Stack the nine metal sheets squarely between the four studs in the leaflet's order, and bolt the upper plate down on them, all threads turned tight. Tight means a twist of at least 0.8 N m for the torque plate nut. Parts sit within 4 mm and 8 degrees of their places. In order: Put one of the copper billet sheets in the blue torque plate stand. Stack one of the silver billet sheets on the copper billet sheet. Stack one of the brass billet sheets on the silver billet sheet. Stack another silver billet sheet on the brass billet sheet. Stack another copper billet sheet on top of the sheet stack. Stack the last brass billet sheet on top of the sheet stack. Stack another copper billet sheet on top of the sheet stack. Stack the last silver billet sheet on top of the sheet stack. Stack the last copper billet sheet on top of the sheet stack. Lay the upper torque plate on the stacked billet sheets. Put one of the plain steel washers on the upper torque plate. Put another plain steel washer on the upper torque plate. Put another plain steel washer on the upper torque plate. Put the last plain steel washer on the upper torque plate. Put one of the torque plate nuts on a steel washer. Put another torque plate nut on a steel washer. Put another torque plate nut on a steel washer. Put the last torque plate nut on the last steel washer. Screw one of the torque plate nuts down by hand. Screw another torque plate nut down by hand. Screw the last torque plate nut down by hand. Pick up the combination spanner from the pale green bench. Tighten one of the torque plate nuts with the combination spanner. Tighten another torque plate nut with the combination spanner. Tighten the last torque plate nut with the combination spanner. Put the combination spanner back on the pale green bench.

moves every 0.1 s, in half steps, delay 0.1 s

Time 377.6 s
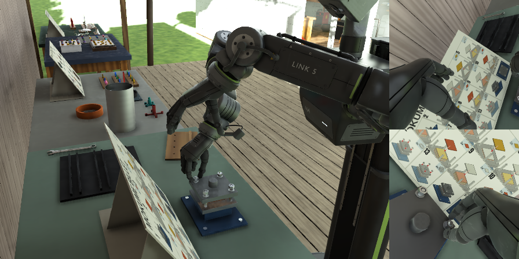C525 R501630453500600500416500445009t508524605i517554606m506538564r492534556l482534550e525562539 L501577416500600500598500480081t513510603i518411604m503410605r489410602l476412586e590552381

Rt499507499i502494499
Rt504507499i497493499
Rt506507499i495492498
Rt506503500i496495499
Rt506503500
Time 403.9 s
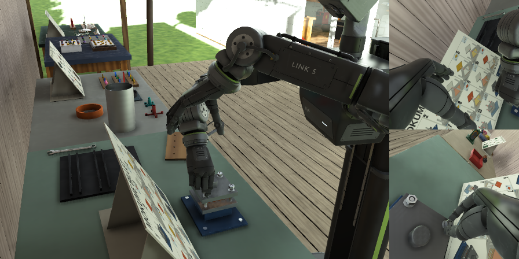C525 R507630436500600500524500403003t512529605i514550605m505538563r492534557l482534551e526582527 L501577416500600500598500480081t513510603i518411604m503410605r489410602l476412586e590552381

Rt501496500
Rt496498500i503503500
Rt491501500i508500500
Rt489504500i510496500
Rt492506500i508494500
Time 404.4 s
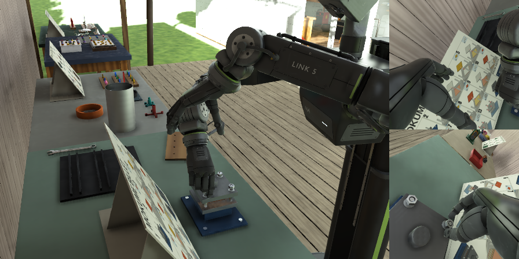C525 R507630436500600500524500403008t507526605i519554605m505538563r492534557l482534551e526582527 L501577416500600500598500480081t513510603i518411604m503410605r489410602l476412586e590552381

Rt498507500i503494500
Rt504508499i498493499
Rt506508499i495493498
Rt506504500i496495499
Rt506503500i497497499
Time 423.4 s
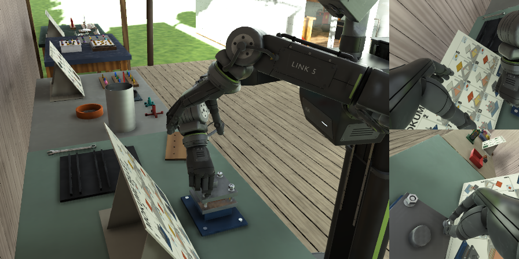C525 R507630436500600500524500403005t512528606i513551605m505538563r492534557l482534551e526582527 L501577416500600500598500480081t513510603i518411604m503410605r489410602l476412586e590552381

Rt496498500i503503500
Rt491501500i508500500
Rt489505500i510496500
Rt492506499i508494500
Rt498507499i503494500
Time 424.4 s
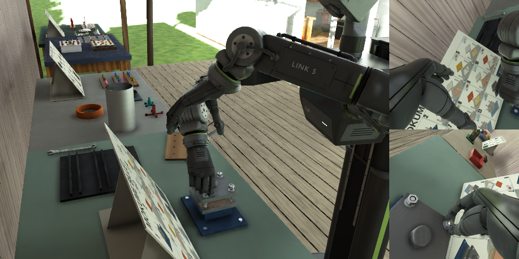C525 R507630436500600500524500403000t504532605i520547605m505538563r492534557l482534551e526582527 L501577416500600500598500480081t513510603i518411604m503410605r489410602l476412586e590552381

Rt507504500i498497499
Rt507504499i497497498
Rt508504498i496497498
Rt508505498i496496498
Ri496495498
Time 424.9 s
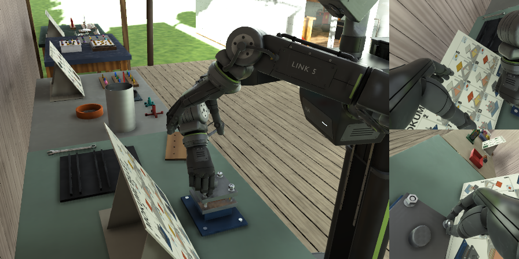C525 R507630436500600500524500403001t508530605i517550605m505538563r492534557l482534551e526582527 L501577416500600500598500480081t513510603i518411604m503410605r489410602l476412586e590552381

Rt506507498
Rt503500500i498501500
Rt502497500i499504501
Rt502496500i499505500
Rt499497500i502504500
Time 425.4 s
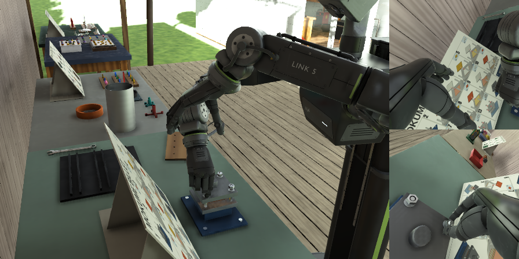C525 R507630436500600500524500403006t512527605i513552606m505538563r492534557l482534551e526582527 L501577416500600500598500480081t513510603i518411604m503410605r489410602l476412586e590552381

Rt493500500i506501500
Rt490503500i510498500
Rt490506500i510495500
Rt495506499i505494499
Rt501507499i499493499
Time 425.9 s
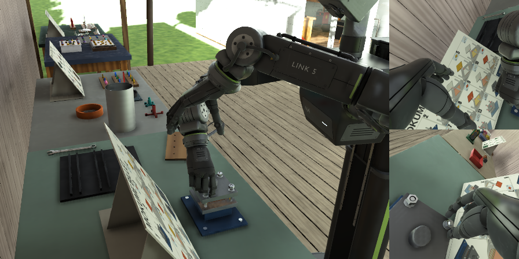C525 R507630436500600500524500403004t502528606i524552606m505538563r492534557l482534551e526582527 L501577416500600500598500480081t513510603i518411604m503410605r489410602l476412586e590552381

Rt506508500i496493499
Rt506507500i495493499
Rt506504500i497496499
Rt506503500i497497499
Rt507503499
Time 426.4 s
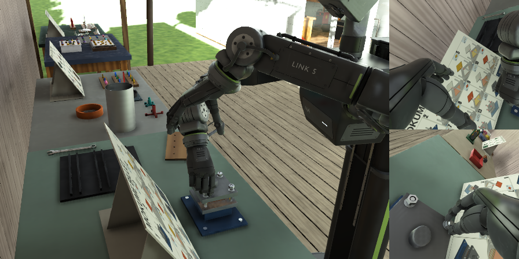C525 R507630436500600500524500403000t504532605i520547606m505538563r492534557l482534551e526582527 L501577416500600500598500480081t513510603i518411604m503410605r489410602l476412586e590552381

Rt507504499i497497498
Rt507505499i496496498
Rt507505498i496496498
Rt508506498
Ri498495498
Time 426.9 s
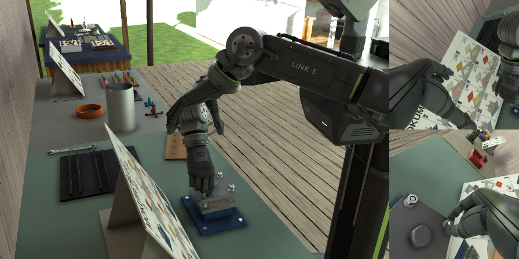C525 R507630436500600500524500403002t509529605i515550605m505538563r492534557l482534551e526582527 L501577416500600500598500480081t513510603i518411604m503410605r489410602l476412586e590552381

hold
Rt503498500i499503500
Rt502496500i499505500
Rt500496500i500505500
Rt495498500i504503500
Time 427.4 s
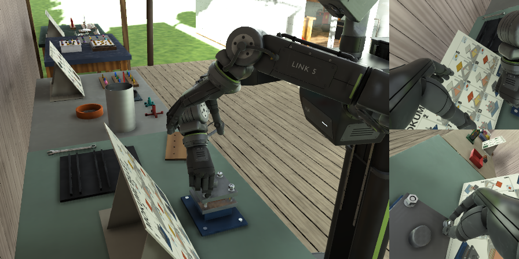C525 R507630436500600500524500403007t513526605i513553605m505538563r492534557l482534551e526582527 L501577416500600500598500480081t513510603i518411604m503410605r489410602l476412586e590552381

Rt491502500i509499500
Rt489505500i510496500
Rt493507499i507494500
Rt499507499i502494499
Rt504508499i497493499
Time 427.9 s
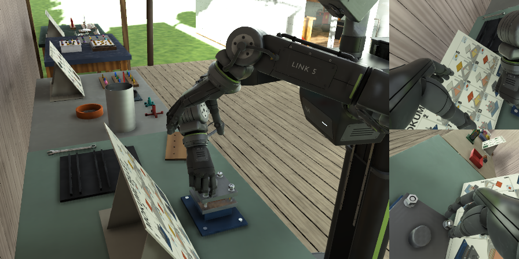C525 R507630436500600500524500403002t502530605i524550605m505538563r492534557l482534551e526582527 L501577416500600500598500480081t513510603i518411604m503410605r489410602l476412586e590552381

Rt506507500i495493499
Rt506504500i496496499
Rt506503500
Rt507503500
Rt507504499i497497498
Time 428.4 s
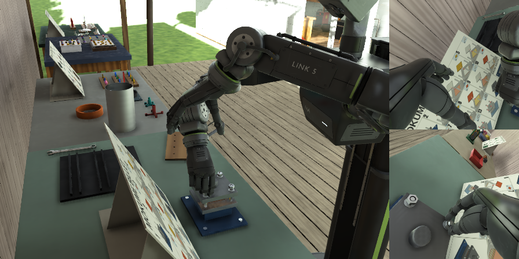C525 R507630436500600500524500403000t505532605i520548605m505538563r492534557l482534551e526582527 L501577416500600500598500480081t513510603i518411604m503410605r489410602l476412586e590552381

Rt507504499
Rt507504498i496496498
Rt508505498i497496498
Ri497495499
hold
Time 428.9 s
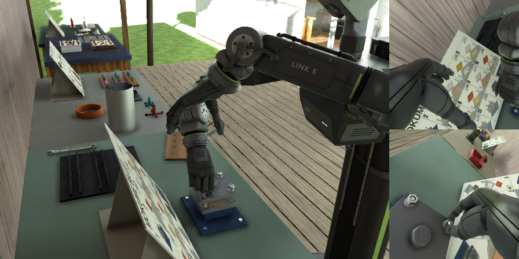C525 R507630436500600500524500403002t509529605i515550605m505538563r492534557l482534551e526582527 L501577416500600500598500480081t513510603i518411604m503410605r489410602l476412586e590552381

Rt503500500i498502500
Rt503497500i499505500
Rt502496500
Rt498497500i503503500
Rt492500500i507500500
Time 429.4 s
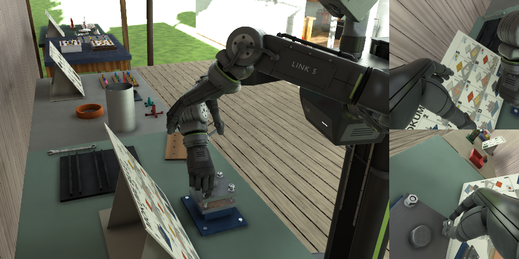C525 R507630436500600500524500403008t513526605i513554605m505538563r492534557l482534551e526582527 L501577416500600500598500480081t513510603i518411604m503410605r489410602l476412586e590552381

Rt489504500i510497500
Rt490506500i509495500
Rt496507499i504494499
Rt502508499i498493499
Rt506508500i495493499
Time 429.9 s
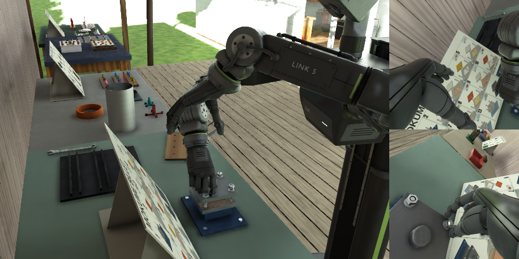C525 R507630436500600500524500403000t501531605i524549605m505538563r492534557l482534551e526582527 L501577416500600500598500480081t513510603i518411604m503410605r489410602l476412586e590552381

Rt507504500
hold
Rt507503500i498497499
Ri497497498
Rt507504499i496497498
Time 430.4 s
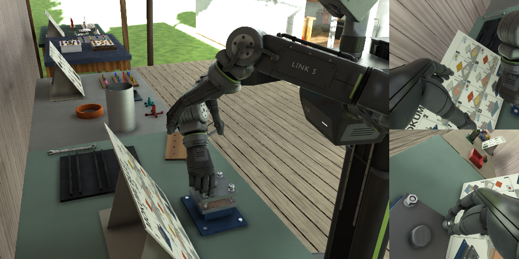C525 R507630436500600500524500403000t505532605i520548606m505538563r492534557l482534551e526582527 L501577416500600500598500480081t513510603i518411604m503410605r489410602l476412586e590552381

Rt507504498i496496498
Rt508505498i497496498
Ri497495498
Rt507507498
Rt504500500i498501500
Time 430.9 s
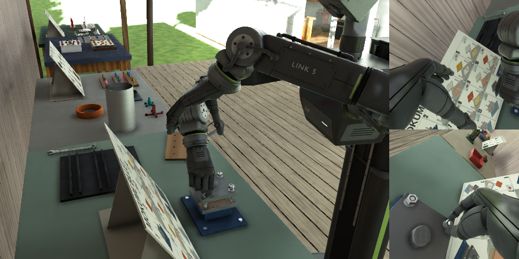C525 R507630436500600500524500403002t510529605i514550605m505538563r492534557l482534551e526582527 L501577416500600500598500480081t513510603i518411604m503410605r489410602l476412586e590552381

Rt503498500i499504500
Rt502496500i499505500
Rt499497500i501504500
R501500502t494499500i505502500
Rt490503500i509498500
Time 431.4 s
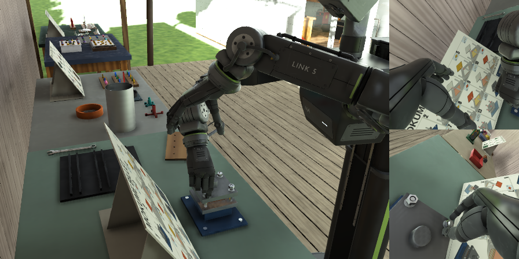C525 R507630436500600500524500403009t512525605i514555605m505538563r492534557l482534551e526582527 L501577416500600500598500480081t513510603i518411604m503410605r489410602l476412586e590552381

Rt489505499i510495500
Rt494506499i506494500
Rt500507499i501494499
Rt505508500i496493499
Rt506507500i495493499
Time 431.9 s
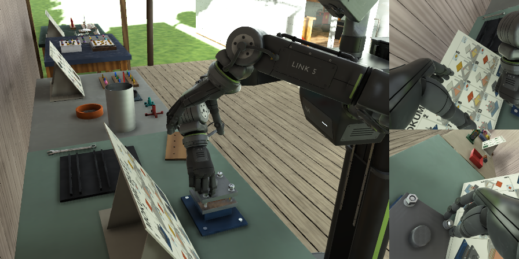C525 R507630436500600500524500403000t502532605i523548605m505538563r492534557l482534551e526582527 L501577416500600500598500480081t513510603i518411604m503410605r489410602l476412586e590552381

Rt506504500i496496499
Rt506503500
Rt507503499
Ri498496498
Rt507504499i497496498
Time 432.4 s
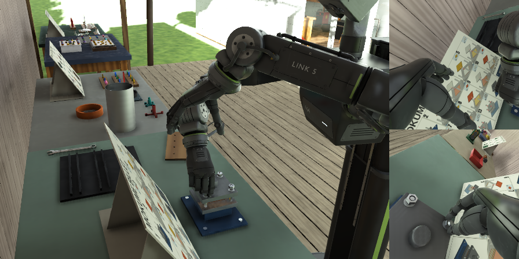C525 R507630436500600500524500403000t506532605i520548606m505538563r492534557l482534551e526582527 L501577416500600500598500480081t513510603i518411604m503410605r489410602l476412586e590552381

Rt507505498i496496498
Rt508505498i496496498
hold
hold
Rt503499500i498502500
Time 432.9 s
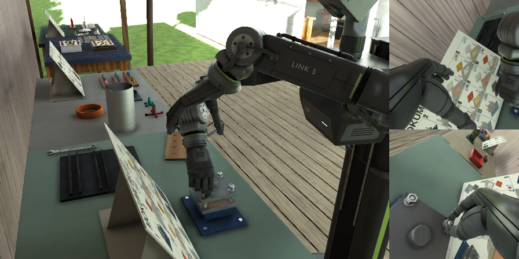C525 R507630436500600500524500403003t511529605i514550605m505538563r492534557l482534551e526582527 L501577416500600500598500480081t513510603i518411604m503410605r489410602l476412586e590552381

Rt502496500i498505500
Rt501496500i499505500
Rt497498500i504503500
Rt492501500i508500500
Rt489504500i510496500
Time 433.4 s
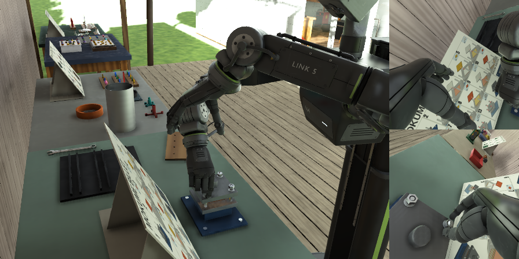C525 R507630436500600500524500403009t511525605i515555605m505538563r492534557l482534551e526582527 L501577416500600500598500480081t513510603i518411604m503410605r489410602l476412586e590552381

Rt492506500i508494500
Rt498507500i503494500
Rt504508499i498493499
Rt506508499i495493498
Rt506505500i496495499
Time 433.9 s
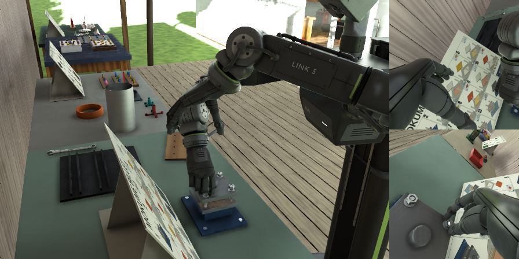C525 R507630436500600500524500403000t504533605i523547605m505538563r492534557l482534551e526582527 L501577416500600500598500480081t513510603i518411604m503410605r489410602l476412586e590552381

Rt506503500i497496499
Ri497496499
Rt506504499i497496498
Rt507504499i497496498
Rt507505498i496496498
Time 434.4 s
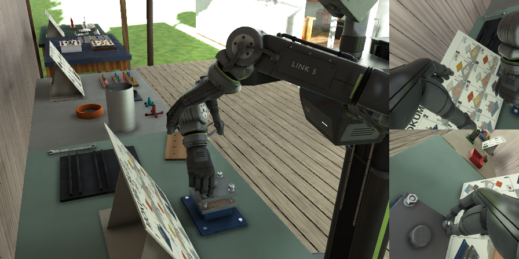C525 R507630436500600500524500403000t506531606i519549606m505538563r492534557l482534551e526582527 L501577416500600500598500480081t513510603i518411604m503410605r489410602l476412586e590552381

Rt507505498i496496498
Rt507506498
hold
Rt503500500i498501500
Rt503497500i499504500
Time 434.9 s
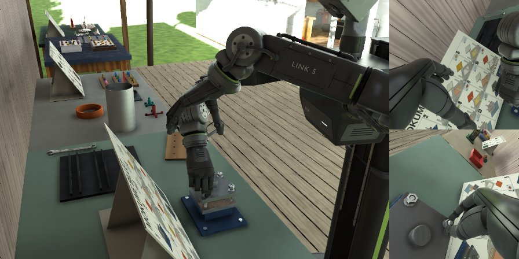C525 R507630436500600500524500403003t511529605i514550605m505538563r492534557l482534551e526582527 L501577416500600500598500480081t513510603i518411604m503410605r489410602l476412586e590552381

Rt502496500i499505500
R503498503t499497500i502504500
Rt493500500i506501500
Rt489503500i509497500
Rt489506499i509495500
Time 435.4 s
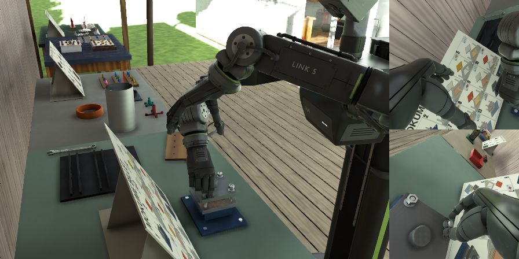C525 R507630436500600500524500403009t509525606i517555605m505538563r492534557l482534551e526582527 L501577416500600500598500480081t513510603i518411604m503410605r489410602l476412586e590552381

Rt495506499i505494500
Rt502507499i500494499
Rt506508500i496493499
Rt506507500i495493499
Rt506504500i497496499
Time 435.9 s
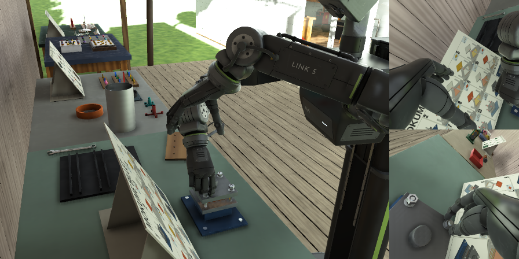C525 R507630436500600500524500403000t503533605i522547605m505538563r492534557l482534551e526582527 L501577416500600500598500480081t513510603i518411604m503410605r489410602l476412586e590552381

Rt506503500
Rt507504499i498497498
Rt507504499i497497498
Rt508504498i496496498
Ri496496498
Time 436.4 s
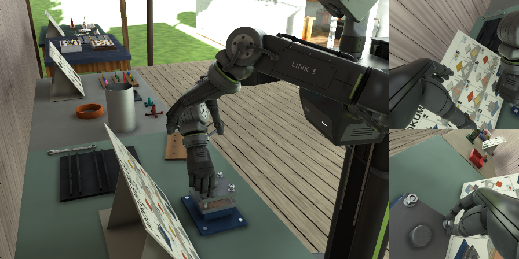C525 R507630436500600500524500403000t507531605i519549605m505538563r492534557l482534551e526582527 L501577416500600500598500480081t513510603i518411604m503410605r489410602l476412586e590552381

Rt507505498i496495498
Rt506506498
Rt506507499
Rt503499500i499503500
Rt502496500i499506500
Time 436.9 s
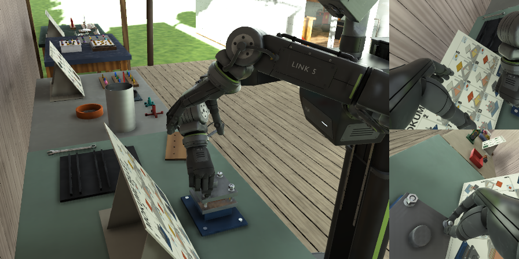C525 R507630436500600500524500403003t512528605i513550605m505538563r492534557l482534551e526582527 L501577416500600500598500480081t513510603i518411604m503410605r489410602l476412586e590552381

Rt500496500i500505500
Rt495498500i504503500
Rt491502500i509499500
Rt489505499i510495500
Rt493506499i507494500
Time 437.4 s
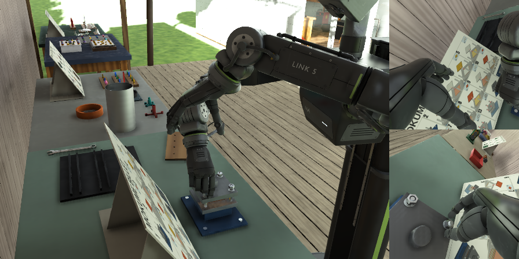C525 R507630436500600500524500403008t506526605i519554605m505538563r492534557l482534551e526582527 L501577416500600500598500480081t513510603i518411604m503410605r489410602l476412586e590552381

Rt499507500i502494500
Rt504507500i497493499
Rt506508500i495493499
Rt506504500
Rt506504500i497497499
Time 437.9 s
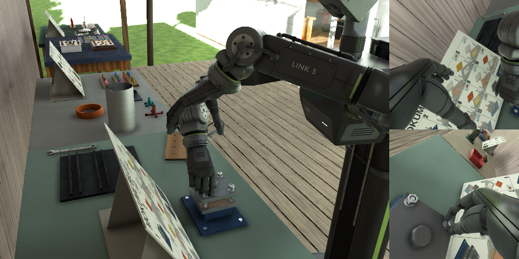C525 R507630436500600500524500403000t503533605i521547606m505538563r492534557l482534551e526582527 L501577416500600500598500480081t513510603i518411604m503410605r489410602l476412586e590552381

Rt507504499
Rt507504499i497497498
Rt507504499i497496498
Rt507505498i496496498
Rt507505498i496495498
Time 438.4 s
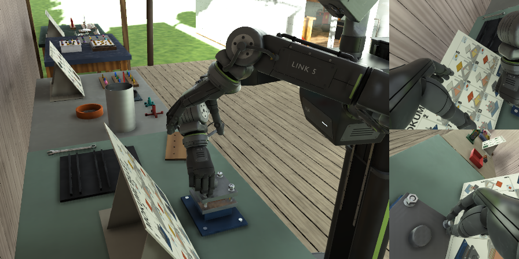C525 R507630436500600500524500403001t507530605i518549606m505538563r492534557l482534551e526582527 L501577416500600500598500480081t513510603i518411604m503410605r489410602l476412586e590552381

Rt507506498i497495498
Rt506507498
Rt503500500i499502500
Rt502497500i499505500
Rt501496500i499505500
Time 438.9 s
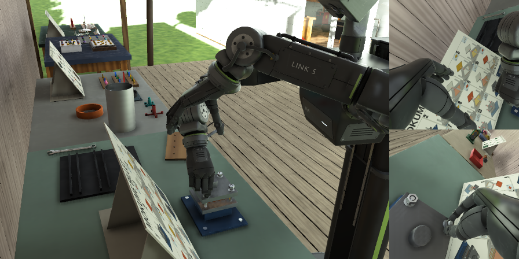C525 R507630436500600500524500403004t512528605i513551605m505538563r492534557l482534551e526582527 L501577416500600500598500480081t513510603i518411604m503410605r489410602l476412586e590552381

Rt498497500i503503500
Rt493500500i508500500
Rt489504500i510497500
Rt490506499i509495500
Rt496507499i503494499
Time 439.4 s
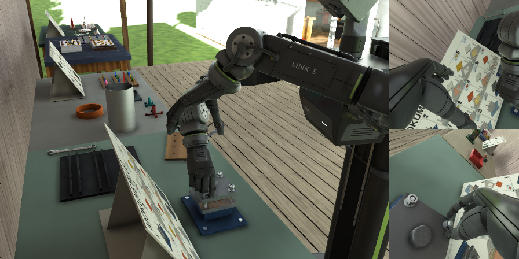C525 R507630436500600500524500403006t504526606i522553605m505538563r492534557l482534551e526582527 L501577416500600500598500480081t513510603i518411604m503410605r489410602l476412586e590552381

Rt503507499i499493499
Rt506508500i495493499
Rt507505500
hold
Rt506503500
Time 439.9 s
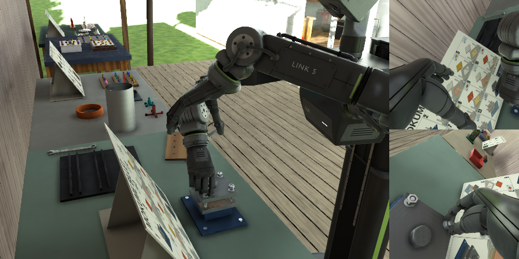C525 R507630436500600500524500403000t504533605i521547606m505538563r492534557l482534551e526582527 L501577416500600500598500480081t513510603i518411604m503410605r489410602l476412586e590552381

Rt506503499i497497498
Rt507504499i496497498
Rt508504499i496497498
Rt508505498i497496498
Ri497495498
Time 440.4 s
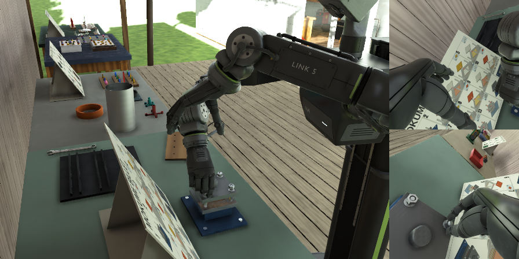C525 R507630436500600500524500403001t508530605i517549605m505538563r492534557l482534551e526582527 L501577416500600500598500480081t513510603i518411604m503410605r489410602l476412586e590552381

Rt507506498
Rt504500500i498501500
Rt503498500i499504500
Rt502496500i499505500
Rt499497500i501504500
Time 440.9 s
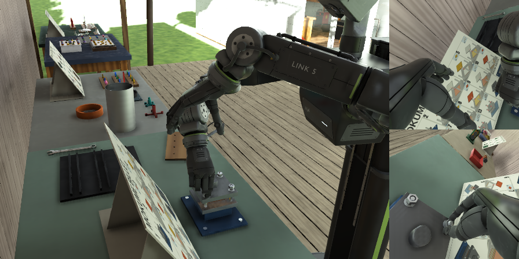C525 R507630436500600500524500403006t513527605i513552605m505538563r492534557l482534551e526582527 L501577416500600500598500480081t513510603i518411604m503410605r489410602l476412586e590552381

Rt494499500i505502500
Rt490503500i509498500
Rt489506499i510495500
Rt494506499i506494500
Rt500507500i501494500
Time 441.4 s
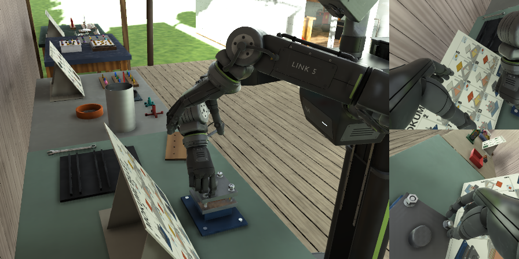C525 R507630436500600500524500403004t502528605i523552605m505538563r492534557l482534551e526582527 L501577416500600500598500480081t513510603i518411604m503410605r489410602l476412586e590552381

Rt505507500i496493499
Rt506507499i495493498
Rt506504500i496496499
Rt506503500
Rt507503500i498497499
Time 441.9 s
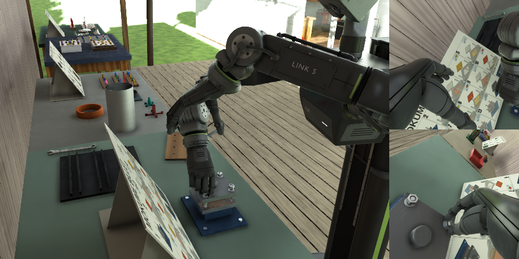C525 R507630436500600500524500403000t504532605i520548606m505538563r492534557l482534551e526582527 L501577416500600500598500480081t513510603i518411604m503410605r489410602l476412586e590552381

Rt507504499i497496498
Rt507504499i496496498
Rt507505498i496496498
Rt507506498i497495498
Rt507507498i498495498
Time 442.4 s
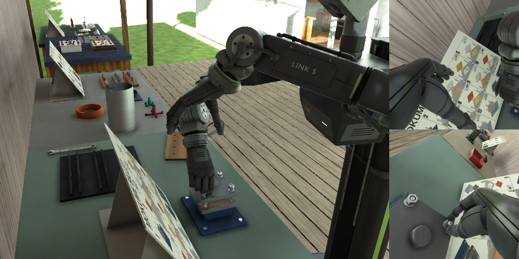C525 R507630436500600500524500403002t509529606i515550606m505538563r492534557l482534551e526582527 L501577416500600500598500480081t513510603i518411604m503410605r489410602l476412586e590552381

hold
Rt503499500i499502500
Rt502496500i499505500
Ri500505500
Rt496498500i503503500
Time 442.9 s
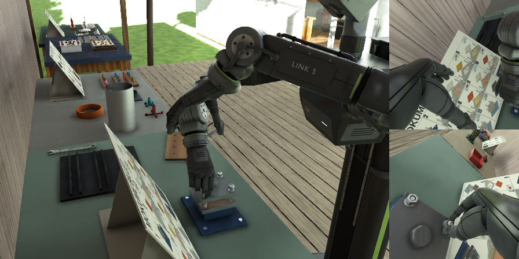C525 R507630436500600500524500403007t513526606i513553605m505538563r492534557l482534551e526582527 L501577416500600500598500480081t513510603i518411604m503410605r489410602l476412586e590552381

R502500504t491501500i508500500
Rt489504500i510496500
Rt492506499i508494500
Rt498507499i503494499
Rt504508499i498493499
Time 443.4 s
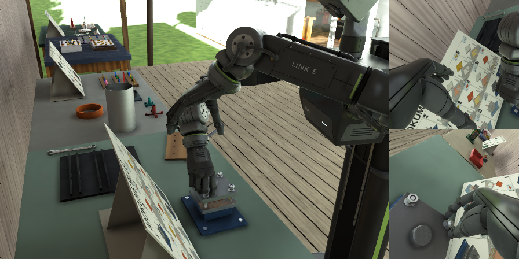C525 R507631436500600500524500403002t502529605i524550605m505538563r492534557l482534551e526582527 L501577416500600500598500480081t513510603i518411604m503410605r489410602l476412586e590552381

Rt506508499i495493498
Rt506504500i496495499
Rt506503500i497497499
hold
Rt506503499i497497498
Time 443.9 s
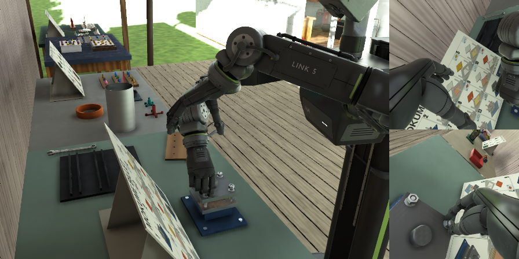C525 R507630436500600500524500403000t505532605i520548605m505538563r492534557l482534551e526582527 L501577416500600500598500480081t513510603i518411604m503410605r489410602l476412586e590552381

Rt507504499i497496498
Rt507504498i496496498
Rt507505498i496496498
Rt507506498
Ri498495499
